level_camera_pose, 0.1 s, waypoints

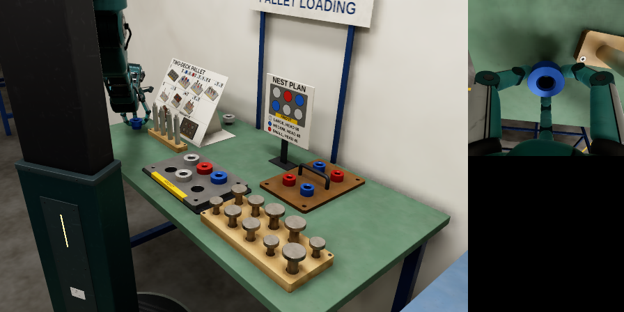R -412 638 1610, 0 100 1, 32 1 -95, 48, tips 0 -32 151, 28 16 151, -28 16 151. Base. Camera 1511, 1 45 90, 100 -1 0
R397660653500600501532501405048t500500500i500500500m500500500 B500500500

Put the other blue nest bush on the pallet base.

R396659645500600500531500405034t500521492i474484487m526484487
